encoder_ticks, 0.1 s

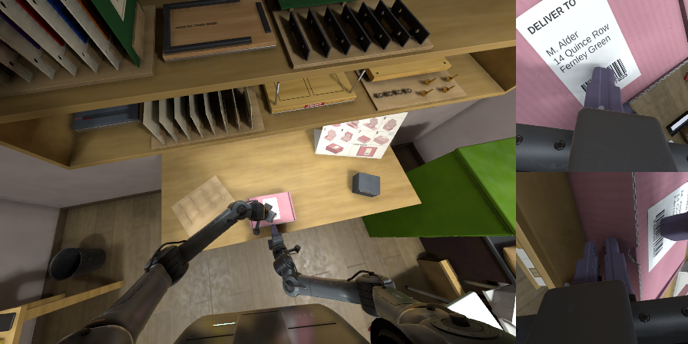R joints -1 21 -89 72 58 -28 -45, 260 -93 47, 74 6 -67, 66 5 75, 10. L joints 19 9 -62 71 -39 -42 63, 331 -83 90, 4 -37 -93, -59 -76 28, 0. Torso joints 780. Base. Head -5 69. Camera 216 -5 1007, 36 -3 -93, -9 -100 0
2037,2282,1039,2865,2706,1730,1536,10,2260,2148,1343,2855,1606,1568,2762,0,780,0,0,2048,1991,2830

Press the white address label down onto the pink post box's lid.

2032,2283,1037,2866,2713,1733,1532,10,2256,2154,1361,2881,1569,1551,2784,0,780,0,0,2048,1991,2830
